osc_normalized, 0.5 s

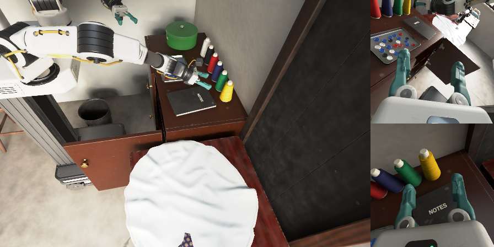R 688 -184 930, 89 -11 -44, -13 -99 0, 62. L 377 204 1019, 45 -85 -27, -84 -50 19, 72. Camera 407 -833 1514, 18 58 -79, 97 -22 7

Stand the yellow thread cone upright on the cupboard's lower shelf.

[0.002, -0.001, 0.007, 0.000, 0.000, 0.000, -0.72, 0.004, -0.004, -0.171, 0.000, 0.000, 0.000, -1.00]
